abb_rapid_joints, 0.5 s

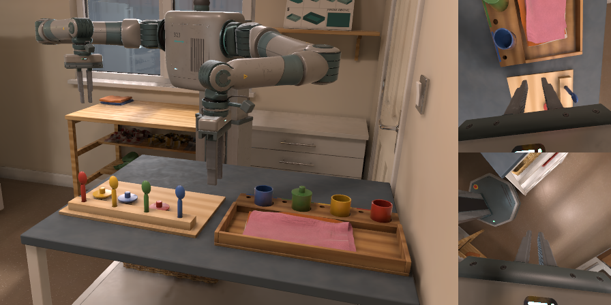R joints 89 59 -83 139 94 -94 19, 416 -264 188, 0 0 -100, 87 -49 0, 16. L joints 80 62 -83 92 85 -88 138, 608 467 107, -1 0 -100, 95 31 -1, 36. Torso joints 766. Base. Camera 1456 1061 505, -80 -52 -30, -55 83 3
T_ROB_R: MoveAbsJ [88.6,58.9,-82.8,138.6,93.6,-94.4,18.9], vmax, fine, tool0;
T_ROB_R: g_MoveTo 16.4;
T_ROB_L: MoveAbsJ [79.5,62.1,-83.0,91.6,85.1,-88.0,137.5], vmax, fine, tool0;
T_ROB_L: g_MoveTo 35.6;
Set_torso [766.2];
Set_base [0.0,0.0,0.0];

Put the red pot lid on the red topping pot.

T_ROB_R: MoveAbsJ [88.7,58.9,-82.7,138.7,93.8,-94.4,18.9], vmax, fine, tool0;
T_ROB_L: MoveAbsJ [79.0,48.9,-83.6,83.0,83.3,-87.0,140.3], vmax, fine, tool0;
Set_base [0.0,-0.1,0.0];
